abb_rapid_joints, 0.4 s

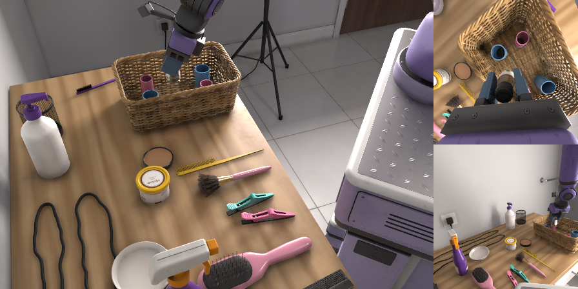R joints -30 42 -17 119 112 13 68, 800 101 151, 38 16 -91, 37 -93 0, 31. Camera 339 815 723, 31 -64 -70, -90 -43 0
MoveAbsJ [-29.8,41.9,-17.0,119.4,112.1,13.4,67.8], vmax, fine, tool0;
g_MoveTo 30.7;

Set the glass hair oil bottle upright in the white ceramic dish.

MoveAbsJ [-23.2,35.1,2.5,120.0,102.6,-2.1,78.4], vmax, fine, tool0;
g_MoveTo 0.2;
